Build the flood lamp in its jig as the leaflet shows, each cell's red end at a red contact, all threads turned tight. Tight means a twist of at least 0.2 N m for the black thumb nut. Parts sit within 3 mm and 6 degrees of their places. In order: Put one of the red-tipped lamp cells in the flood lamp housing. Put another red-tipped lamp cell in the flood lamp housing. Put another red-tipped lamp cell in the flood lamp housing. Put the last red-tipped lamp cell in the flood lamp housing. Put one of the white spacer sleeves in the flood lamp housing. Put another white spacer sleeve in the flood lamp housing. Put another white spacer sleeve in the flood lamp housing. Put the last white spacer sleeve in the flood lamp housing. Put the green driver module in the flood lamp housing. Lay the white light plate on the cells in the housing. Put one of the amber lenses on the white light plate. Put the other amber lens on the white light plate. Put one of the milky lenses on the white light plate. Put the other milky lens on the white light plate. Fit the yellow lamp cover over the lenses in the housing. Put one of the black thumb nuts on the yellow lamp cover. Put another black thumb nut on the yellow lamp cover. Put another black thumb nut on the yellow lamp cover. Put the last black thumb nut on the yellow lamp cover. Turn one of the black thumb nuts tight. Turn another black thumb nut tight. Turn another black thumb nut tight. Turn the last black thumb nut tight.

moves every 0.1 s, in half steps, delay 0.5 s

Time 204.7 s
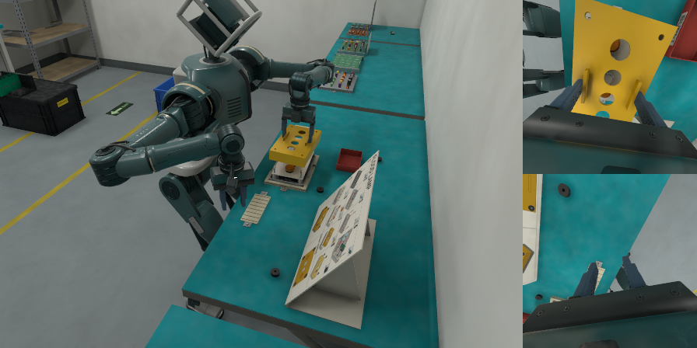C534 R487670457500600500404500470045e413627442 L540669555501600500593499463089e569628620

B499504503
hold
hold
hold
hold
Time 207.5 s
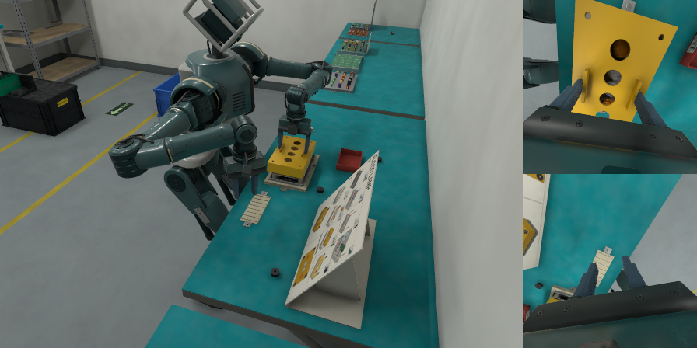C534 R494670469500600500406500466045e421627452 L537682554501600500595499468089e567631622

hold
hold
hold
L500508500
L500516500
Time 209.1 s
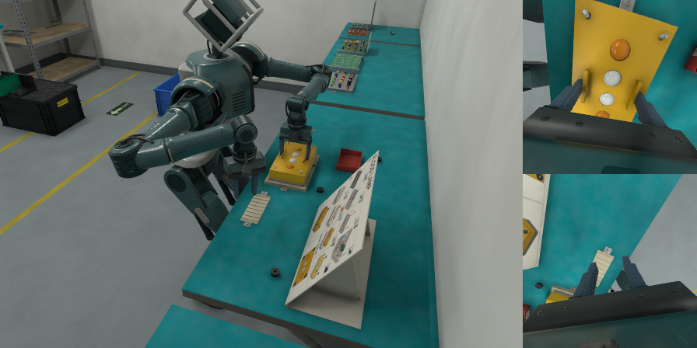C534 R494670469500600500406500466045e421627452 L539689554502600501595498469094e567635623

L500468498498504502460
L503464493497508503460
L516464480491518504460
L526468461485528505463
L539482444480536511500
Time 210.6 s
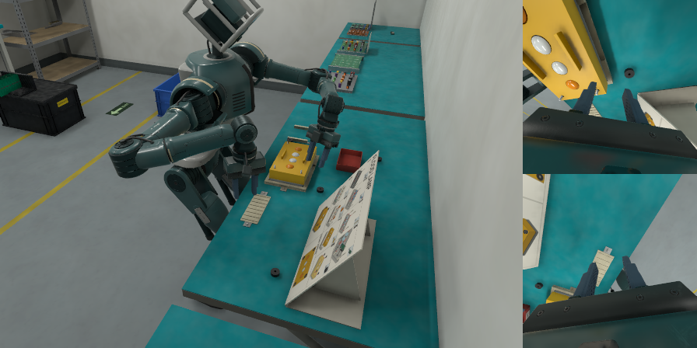C534 R494670469500600500406500466045e421627452 L556682529476595480565500424047e566637616

L500512498498504502500
L500504498
hold
hold
hold
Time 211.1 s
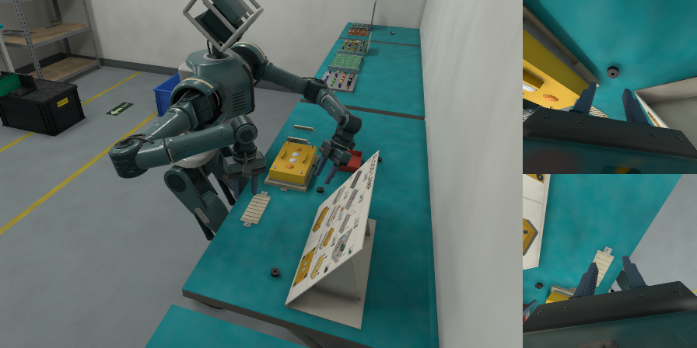C534 R494670469500600500406500466045e421627452 L560692521462590480546500411047e561643604

hold
L502510502
L502520502502500500500
L502532500
L499538496
L497536497
L495528497
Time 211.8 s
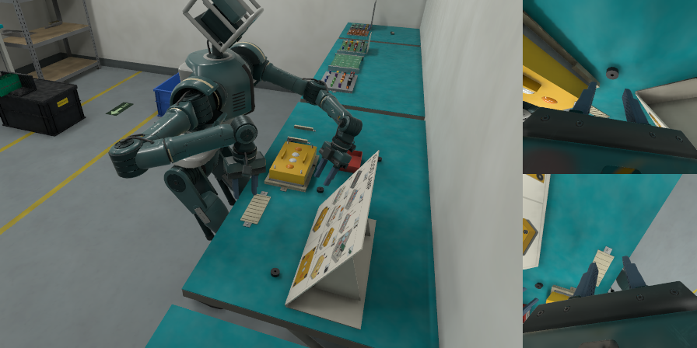C534 R494670469500600500406500466045e421627452 L560693520461590480546500411047e561644603

L496518499
L498510498
L500504500
hold
L500500500500500498460
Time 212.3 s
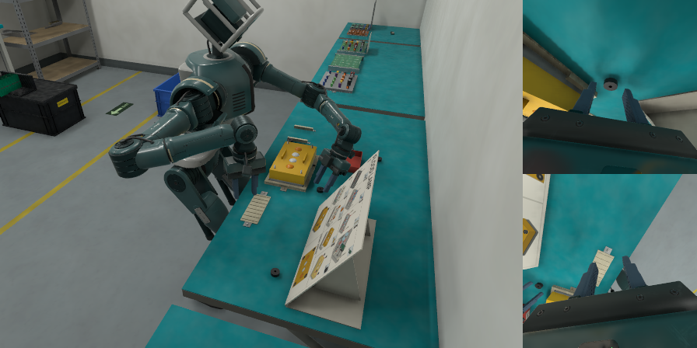C534 R494670469500600500406500466045e421627452 L560700520461590480546500411047e559647602

L500500500500500500460
L500500500500500500460
L500498500500500500466
hold
hold
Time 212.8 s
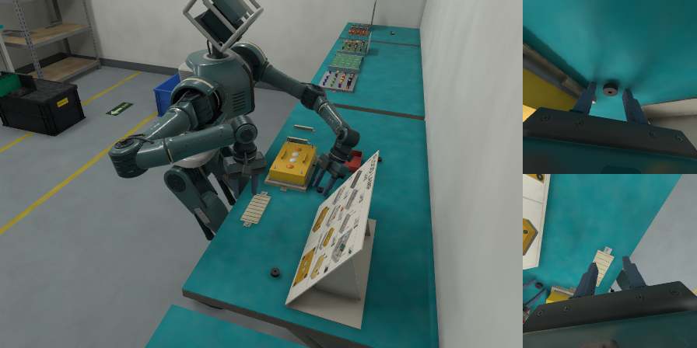C534 R494670469500600500406500466045e421627452 L560703520461590480546500411047e559649602

hold
hold
L500488500
L500474502
L505452505
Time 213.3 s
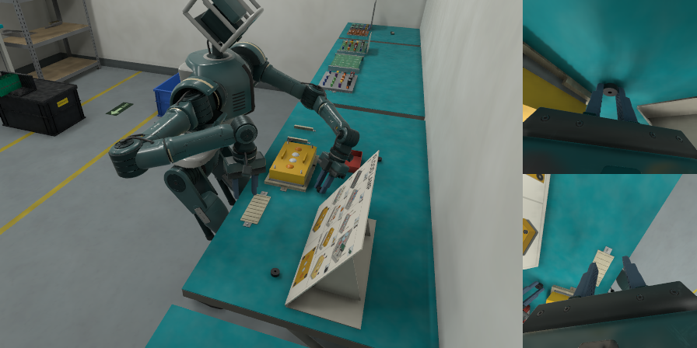C534 R494670469500600500406500466045e421627452 L560703520461590480546500411023e559648602

L504432509
L493420516
L474420522
L451436530500502502500
L436456533
L441486530500502502500
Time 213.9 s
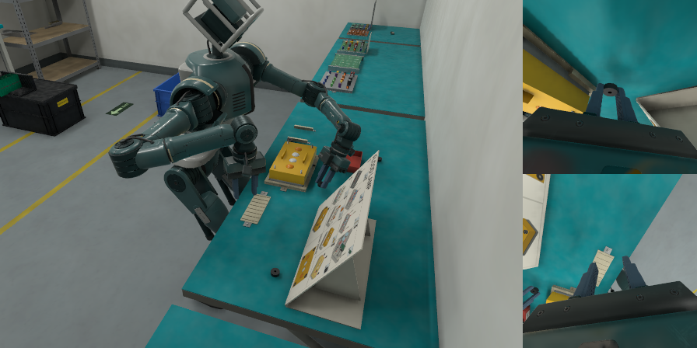C534 R494670469500600500406500466045e421627452 L560696521462590480546500411023e560646603

L457506520
L476516512500502502500
L491512504
L498508500
hold
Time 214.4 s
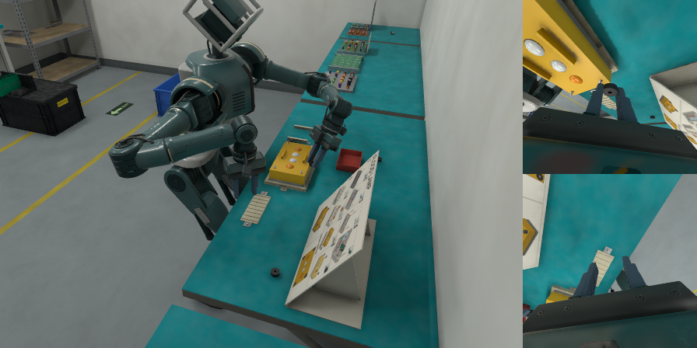C534 R494670469500600500406500466045e421627452 L550679528462590480545499411023e564640611

hold
hold
hold
hold
hold
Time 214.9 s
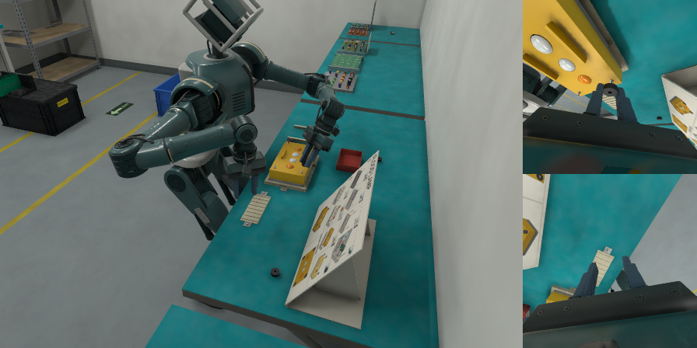C534 R494670469500600500406500466045e421627452 L545682530461590481544500410023e564642615

L495500495
L488502491
L485504489
L488508491
L493512495
L498514498
L500512500
L500508500
hold
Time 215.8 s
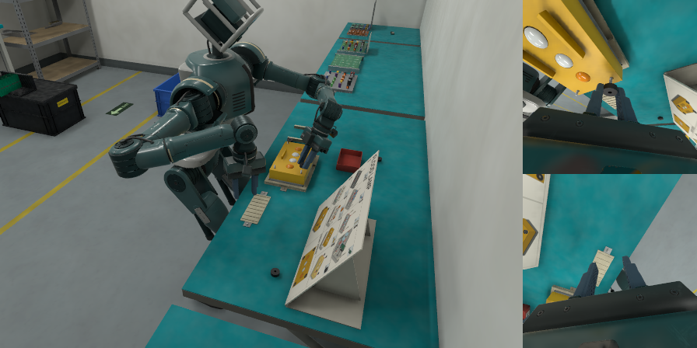C534 R494670469500600500406500466045e421627452 L543682528461590481544500410023e564642613

hold
L502496500
L502490500
L502488500
L500490500
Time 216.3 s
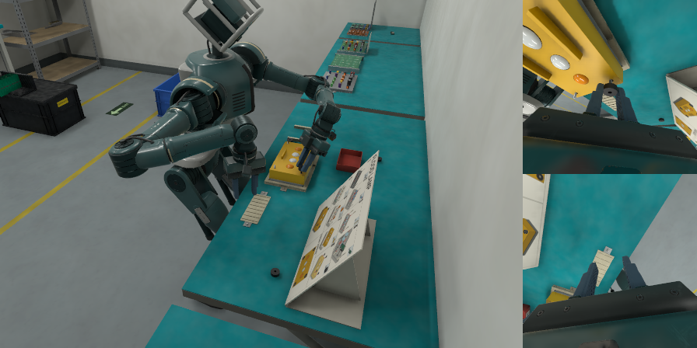C534 R494670469500600500406500466045e421627452 L542685527461590481544500410023e564643612

hold
hold
hold
hold
hold
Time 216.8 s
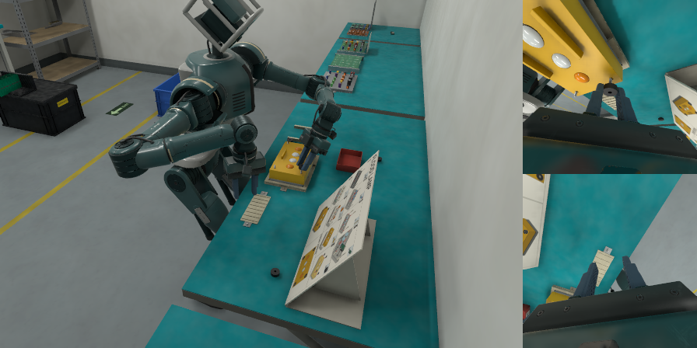C534 R494670469500600500406500466045e421627452 L542684527461590481544500410023e564643612

hold
hold
L498506500
L496512501
L498514500
L500510500
L500506500
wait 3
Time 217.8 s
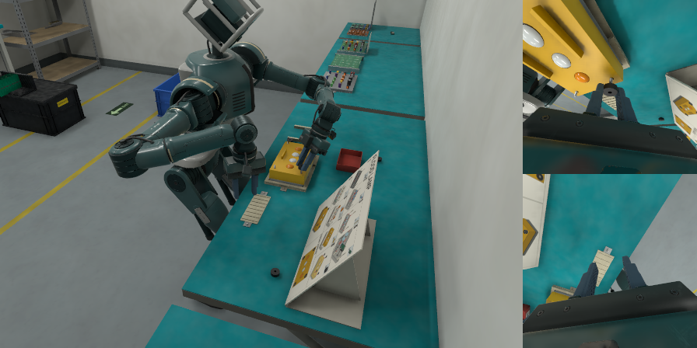C534 R494670469500600500406500466045e421627452 L542684527461590481544500410023e564643612

L502502500
L502506500
L500506500
L500504500500500500511
L500502500
hold
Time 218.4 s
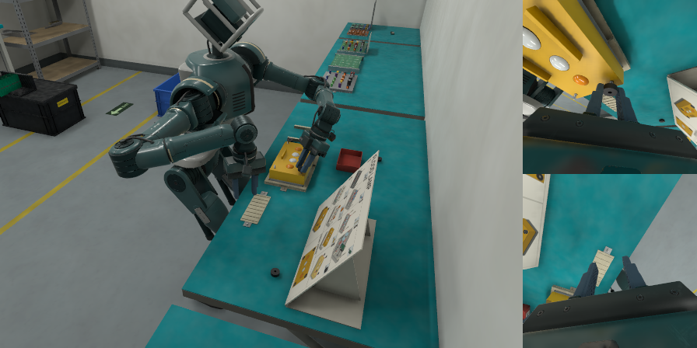C534 R494670469500600500406500466045e421627452 L542686527461590481544500410023e563644612

hold
L500498500
L500488500
L498474502500500500514
L499464515500496500500
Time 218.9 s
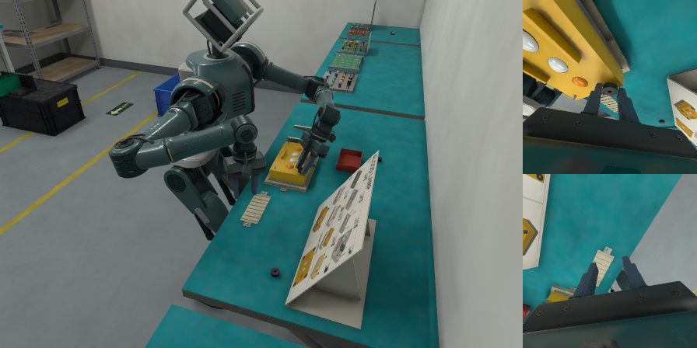C534 R494670469500600500406500466045e421627452 L542687527461590481544500410032e563644613

L499462533500490500500
L499468566500488500500
L499480595500486500500
L500490617500484500500
L498498626500484502500
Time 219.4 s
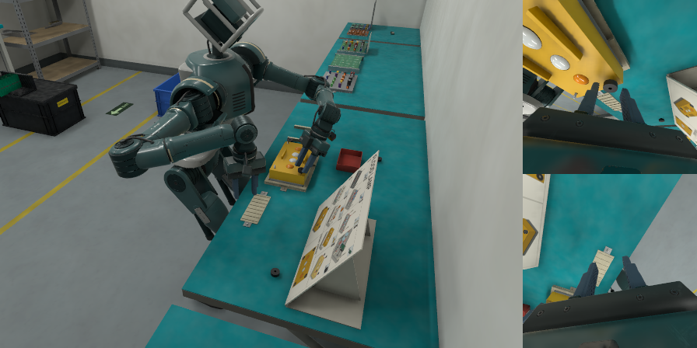C534 R494670469500600500406500466045e421627452 L542684528461590481544500410043e564643613

L496506628500486502500
L497512630500486502500
L497516630500486502500
L499522630502486502500
L498526628502484500500
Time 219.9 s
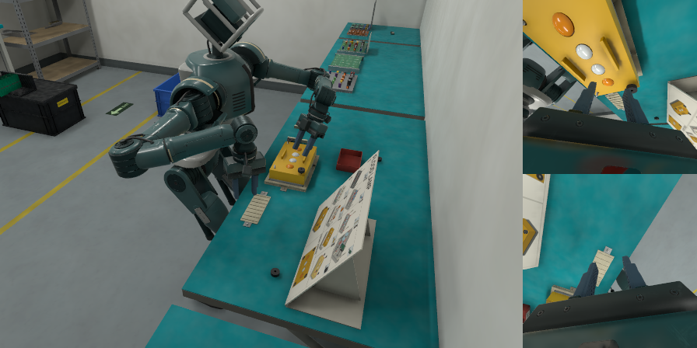C534 R494670469500600500406500466045e421627452 L542677547464590476555499416048e566641634

L498532626500484500500
L497536613500486502500
L497538595502488502500
L496536564502490500500
L496534538502492500500
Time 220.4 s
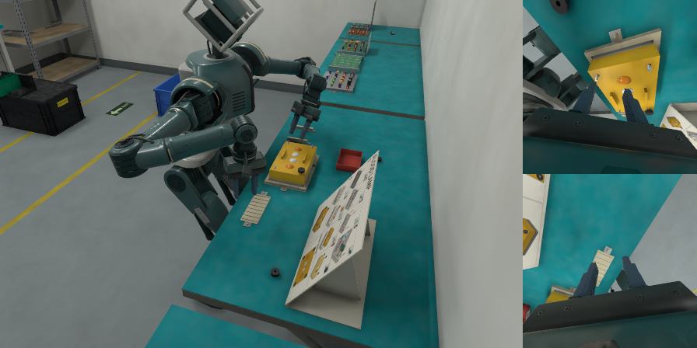C534 R494670469500600500406500466045e421627452 L541680581467590471566499425048e555641671

L500524516500494500500
L501514506
L500506500
hold
hold
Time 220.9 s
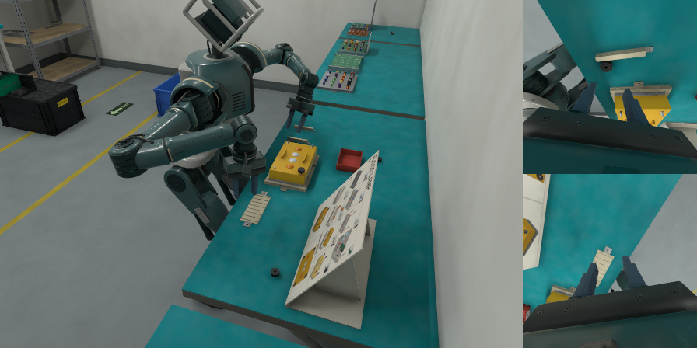C534 R494670469500600500406500466045e421627452 L540689608471590467575499434048e531633696

hold
hold
L496508501502500500500
L492518500
L491528498
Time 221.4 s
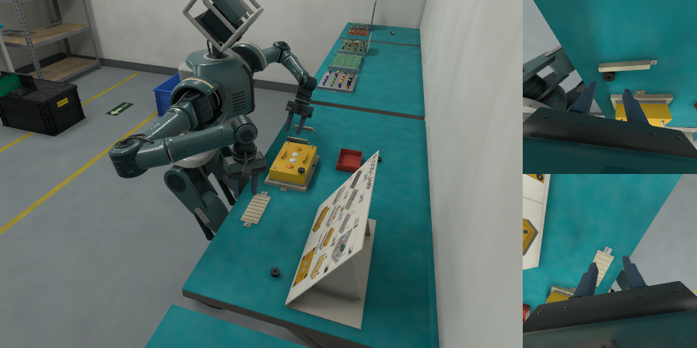C534 R494670469500600500406500466045e421627452 L540693610472590466576499436048e529632698

L493534495500498502500
L495532495
L495526497500500500500
L497516497
L500510498
hold
L500502500
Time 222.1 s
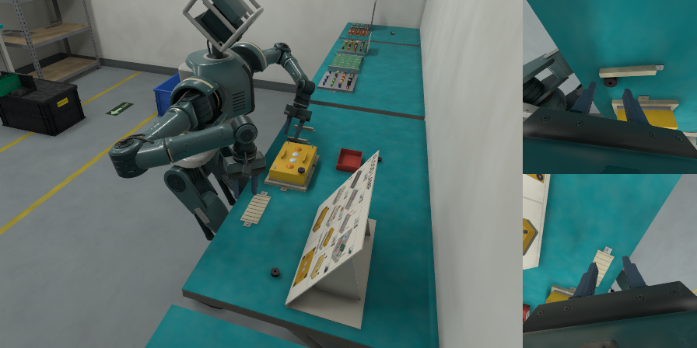C534 R494670469500600500406500466045e421627452 L538698610472590467577500436048e529634697

L500500500500500500460
L500500500500500500460
L500500500500500500460
L503500497500500498465
hold
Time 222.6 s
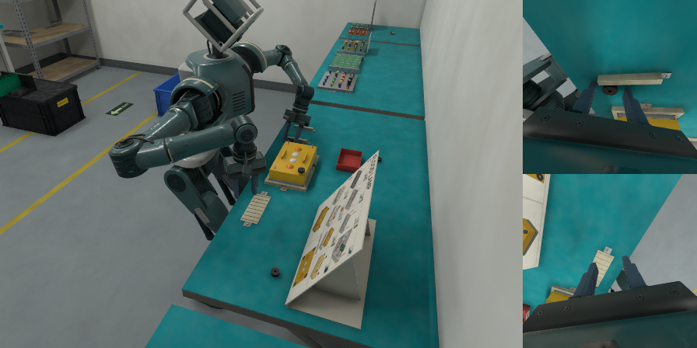C534 R494670469500600500406500466045e421627452 L538703609472590467577501436048e530636696

hold
hold
hold
L514488491
L514472491
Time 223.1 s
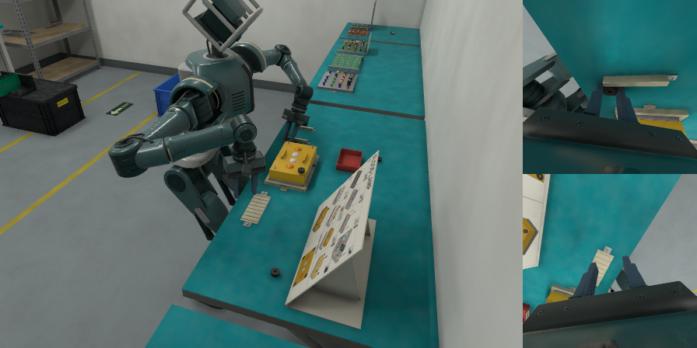C534 R493670469500600500406500466045e421627452 L536703610471590468577502436023e530636697

L508452498500504500500
L508438500500508500500
L507436486500514500500e523494484
L504444464500520502500e548504469
L500456436500526502500e575524442
L496468417500532502500e593534411
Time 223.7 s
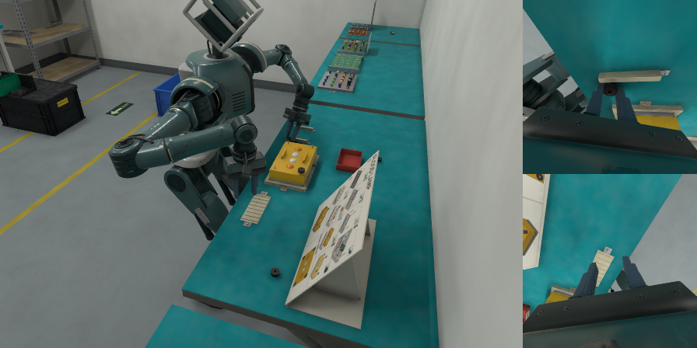C534 R494670469500600500406500466045e421627452 L538700609472590467577501436023e530635697

L494474411500532502500
L496478419500528500500
L496490437500524500500
L497502460500518500500
L498508480500512500500
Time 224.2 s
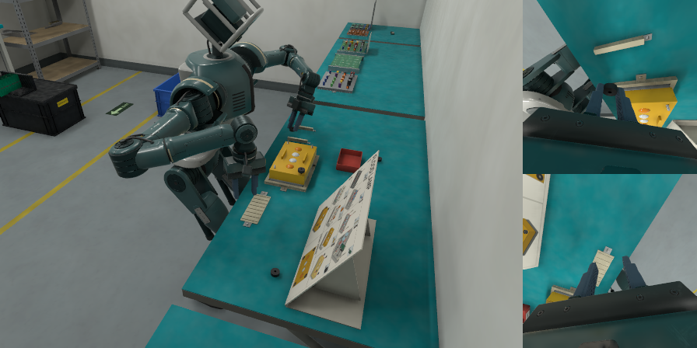C534 R494670469500600500406500466045e421627452 L539685602467590472566501425023e539636690

L500506492500506500500
L500504498
hold
hold
hold
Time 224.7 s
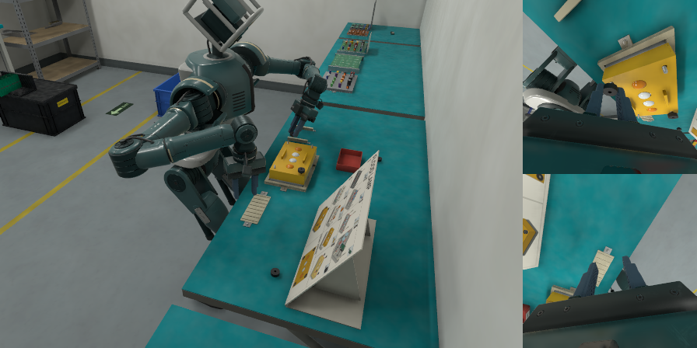C534 R494670469500600500406500466045e421627452 L538681584460590482546502411023e557642668

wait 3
L491502496
L482502494
L477504491500502500500
L480506492
L488510494
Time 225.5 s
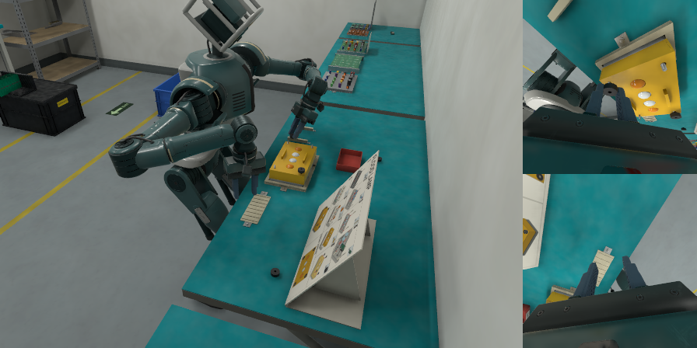C534 R494670469500600500406500466045e421627452 L538682582460590483544502410023e557642666

L495512497
L500512500
L500510500
hold
hold
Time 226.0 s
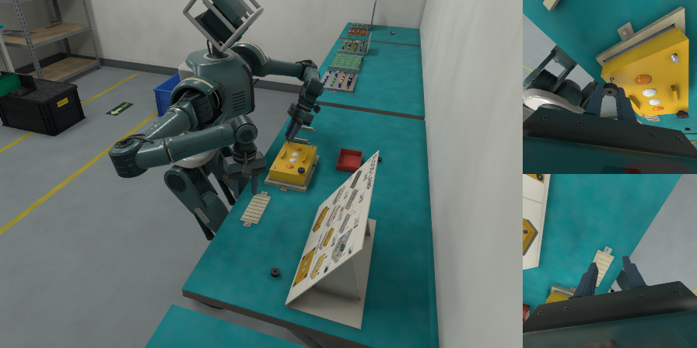C534 R494670469500600500406500466045e421627452 L534683581460590483543503410023e558643664

hold
L500502500
L500506500
L500506500
L500504500500500500511
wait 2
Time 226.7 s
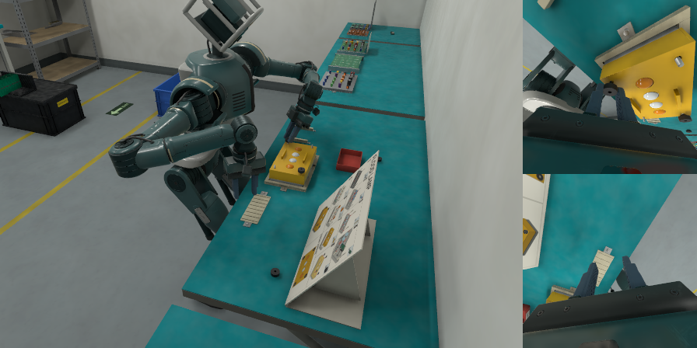C534 R494670469500600500406500466045e421627452 L533686581460590483543502410023e558645664

hold
L500498500
L500490500
L502480500500498500514
L508472500500492500500
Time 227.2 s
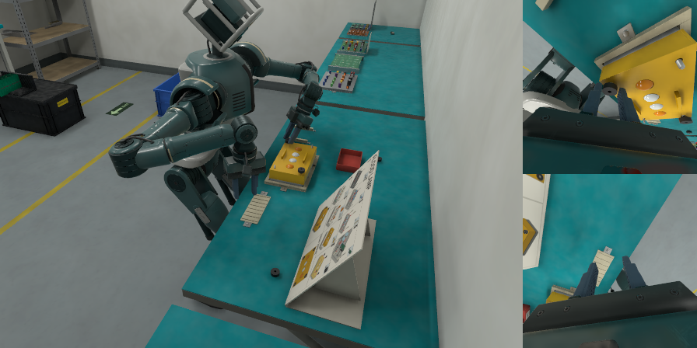C534 R494670469500600500406500466045e421627452 L534687581460590483543502410034e557645664

L520470498500484500500
L546476496500474500500
L574484493500466500500
L595494493500462500500
L607502492498462500500
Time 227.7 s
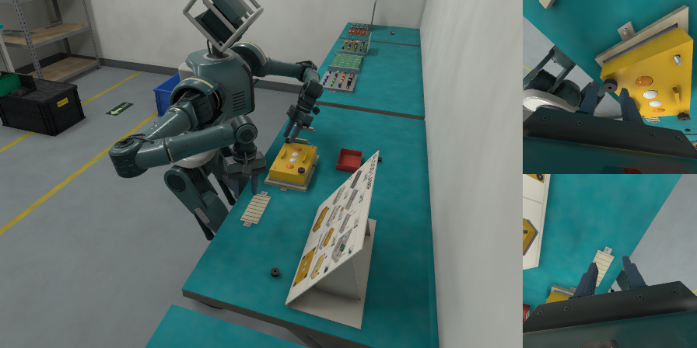C534 R494670469500600500406500466045e421627452 L534684580460590483544502410041e558644664

L613508493498462498500e500492502
L613512493500462498500
L613514493500464498500
L615514492500464498500
L615512492500464498500
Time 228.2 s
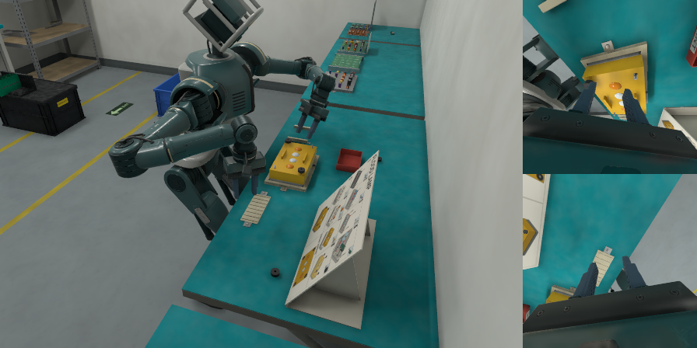C534 R494670469500600500406500466045e421627452 L551679579466590472567502426048e557641667

L615512492500464498500
L615512492500462498500
L615512492500462498500
L613516493500462498500
L607520494502462498500
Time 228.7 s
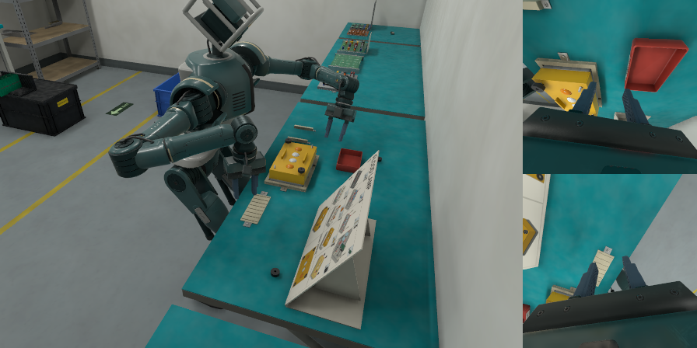C534 R494670469500600500406500466045e421627452 L582683577478590462588502452048e558641664

L593522493502464498500
L574524491500468498500
L550526493500476498500
L529524493502482498500
L513518495502488498500
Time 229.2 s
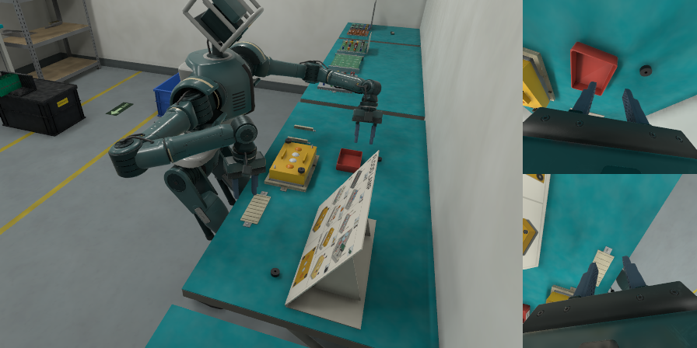C534 R494670469500600500406500466045e421627452 L612686575492590456599501485048e563641653

L505510497
hold
L500502498
hold
hold
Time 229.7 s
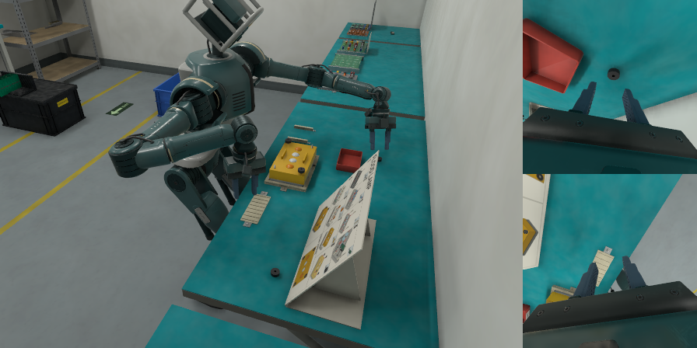C534 R494670469500600500406500466045e421627452 L627692574503590457600501509048e565642643

hold
L500508500500498500500
L502518500
L502532498
L501538496
L501536496
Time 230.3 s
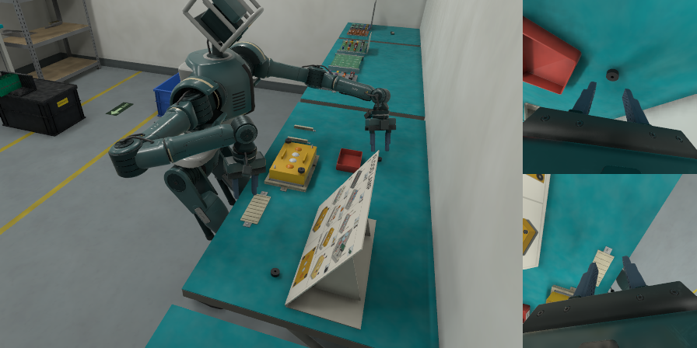C534 R494670469500600500406500466045e421627452 L627693573504590457600500510048e565642643

L501526496
L499516496
L500510498
hold
hold
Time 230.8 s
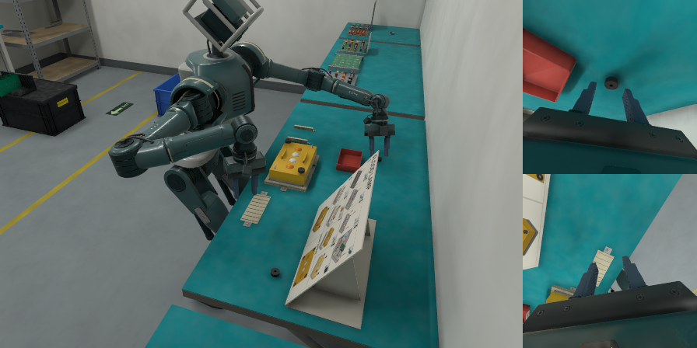C534 R494670469500600500406500466045e421627452 L627700573504590457599500511048e565645641

L500500500500500500460
L500500500500500500460
L500500500500500500460
L500500500500500500467
hold
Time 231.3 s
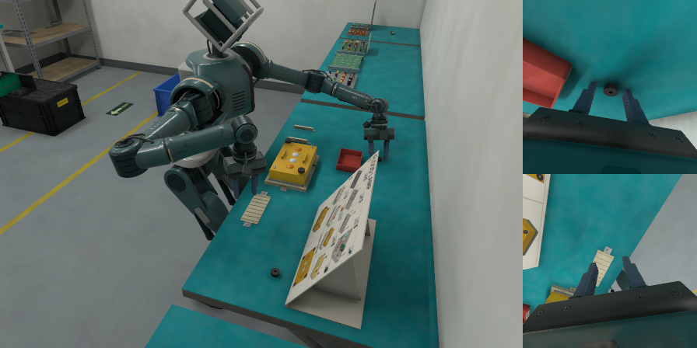C534 R494670469500600500406500466045e421627452 L627703572504590457599500511048e564647640

hold
hold
hold
L500488502
L500476502
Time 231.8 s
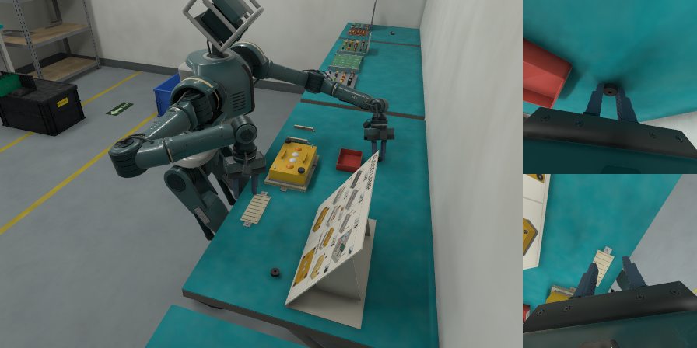C534 R494670469500600500406500466045e421627452 L627703572505590457599500511023e564647640

L495458505
L484444510
L460432515
L434428515500502502500
L410434510
L397446505498502502500
L385458501498504502500
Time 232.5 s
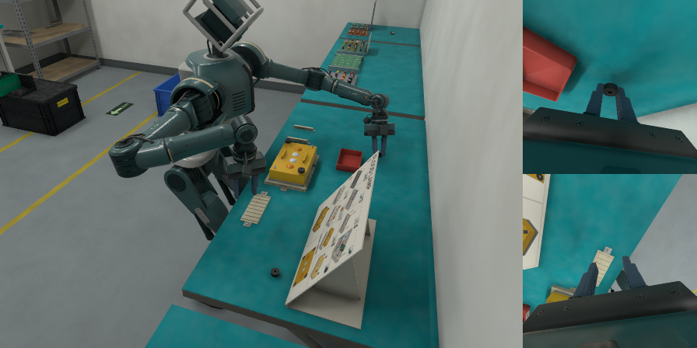C534 R494670469500600500406500466045e421627452 L626697573505590457599500511023e565645642

L382468502e476482559
L381476500
L377482501498502502500
L377492501
L382500502500504502500
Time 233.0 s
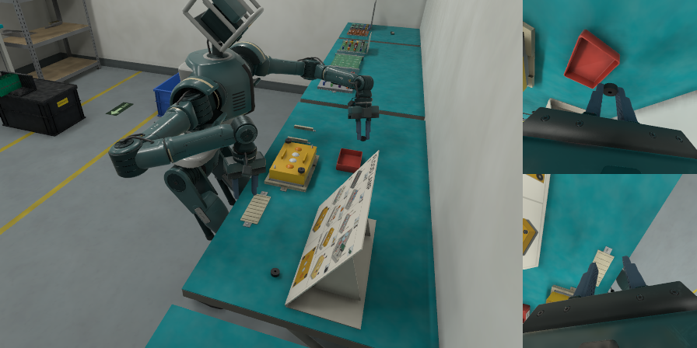C534 R494670469500600500406500466045e421627452 L605680576505590457600500510023e561639659

L398512501
L418520500
L444526498
L469526499
L488520501
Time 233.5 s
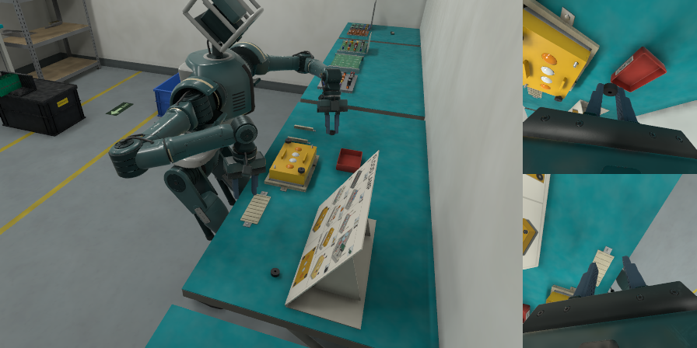C534 R494670469500600500406500466045e421627452 L574675577504590456600499508023e555636672

L496512501500502500500
hold
L500502500
hold
hold
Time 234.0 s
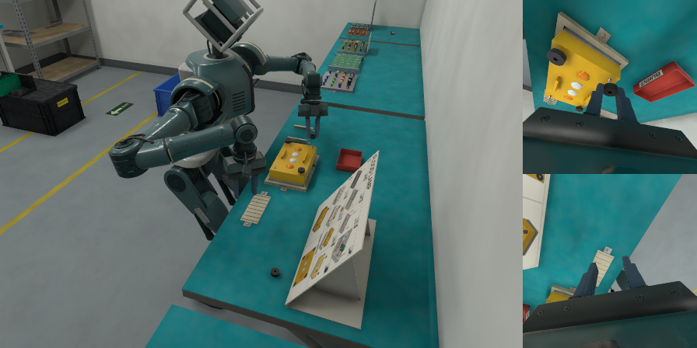C534 R494670469500600500406500466045e421627452 L558681577503590456600500507023e553639675

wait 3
L502500489
L504502481
L503504477
L501504477
L501510485
L501514496
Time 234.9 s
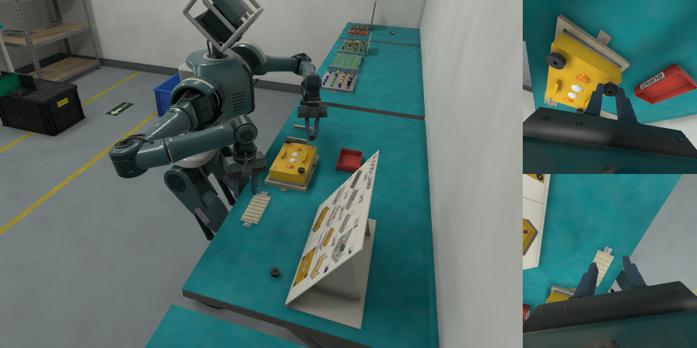C534 R494670469500600500406500466045e421627452 L557682577503590456600500506023e552639675

L500514500
L500510500
hold
hold
L500498500
